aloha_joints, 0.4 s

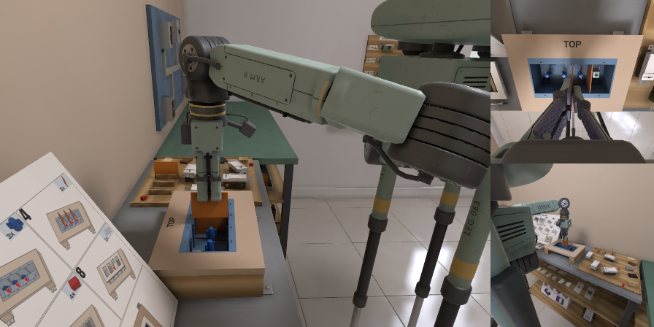R joints -63 106 73 116 68 98 134, 635 14 133, 0 0 -100, -18 -98 0, 1. Torso joints 590. Base. Camera 700 553 405, -23 -90 -37, -97 23 2
[-1.103, 1.844, 1.271, 2.019, 1.193, 1.710, 2.336, 0.01, 0.590, 0.000, 0.000, 0.000]

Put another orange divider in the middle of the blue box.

[-1.105, 1.828, 1.294, 2.038, 1.216, 1.693, 2.329, 0.00, 0.590, 0.000, 0.000, 0.000]
